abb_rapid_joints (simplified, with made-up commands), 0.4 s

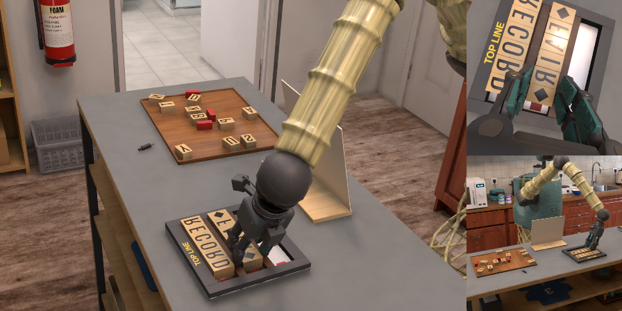R joints 131 -10 12 89 -31 -56 -47, 797 -112 52, -5 -42 -90, -99 11 0, 45. Torso joints 585. Base. Camera 1303 589 752, -47 -72 -51, -85 53 4
MoveAbsJ [131.5,-10.3,12.0,88.8,-31.2,-56.4,-47.2], v10, fine, tool0;
g_MoveTo 44.8;
Set_torso [585.4];
Set_base [0.0,0.0,0.0];

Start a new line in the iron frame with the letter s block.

MoveAbsJ [134.7,-8.7,11.2,91.0,-29.2,-58.4,-45.6], v150, fine, tool0;
g_MoveTo 51.8;
